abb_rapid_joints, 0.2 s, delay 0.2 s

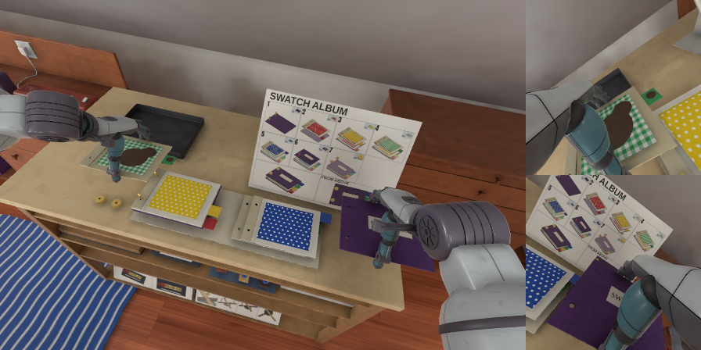R joints 85 73 -54 100 71 -59 17, 757 -478 132, 0 0 -100, 99 15 0, 119, tips 22 -24 145, 30 140 147, 6 136 151. L joints 104 55 -81 119 44 -80 75, 722 199 103, 0 0 -100, -99 -15 0, 119, tips 21 20 147, 30 -139 148, 6 -139 149. Torso joints 406. Base. Camera 369 -301 672, 61 19 -77, 37 -92 7
T_ROB_R: MoveAbsJ [84.6,72.8,-53.5,99.9,70.6,-58.8,17.2], vmax, fine, tool0;
T_ROB_R: g_MoveTo 119.0;
T_ROB_R: Set_thumb [22.2,-24.3,144.9];
T_ROB_R: Set_index [30.0,139.8,147.2];
T_ROB_R: Set_middle [6.2,136.0,150.5];
T_ROB_L: MoveAbsJ [103.7,54.5,-81.4,118.7,44.1,-79.6,74.9], vmax, fine, tool0;
T_ROB_L: g_MoveTo 119.0;
T_ROB_L: Set_thumb [21.4,20.5,147.2];
T_ROB_L: Set_index [30.1,-139.3,147.9];
T_ROB_L: Set_middle [5.6,-139.4,149.3];
Set_torso [406.1];
Set_base [0.0,0.0,0.0];

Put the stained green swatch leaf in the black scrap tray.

T_ROB_R: MoveAbsJ [84.7,72.8,-53.5,99.9,70.6,-59.0,17.2], vmax, fine, tool0;
T_ROB_R: Set_thumb [19.8,-20.4,145.9];
T_ROB_R: Set_index [29.5,127.9,151.3];
T_ROB_R: Set_middle [5.8,130.3,151.6];
T_ROB_L: MoveAbsJ [105.0,54.3,-81.3,106.4,47.4,-72.2,65.9], vmax, fine, tool0;
T_ROB_L: Set_thumb [21.2,11.0,150.1];
T_ROB_L: Set_index [29.9,-131.8,150.7];
T_ROB_L: Set_middle [5.6,-135.1,150.4];
